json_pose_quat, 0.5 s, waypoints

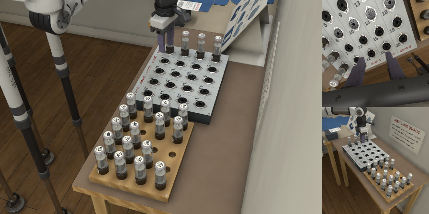R 607 74 191, 1 1 -100, -27 -96 -1, 42. Base. Camera 879 -885 861, -21 69 -69, 96 28 -1
{"arm": {"position": [0.607, 0.074, 0.191], "rotation": [0.003, -0.990, 0.138, -0.005], "gripper": 0.042}, "base": [0.000, 0.000, 0.000]}

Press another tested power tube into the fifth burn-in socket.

{"arm": {"position": [0.644, -0.125, 0.163], "rotation": [-0.001, -0.961, 0.277, -0.007]}}
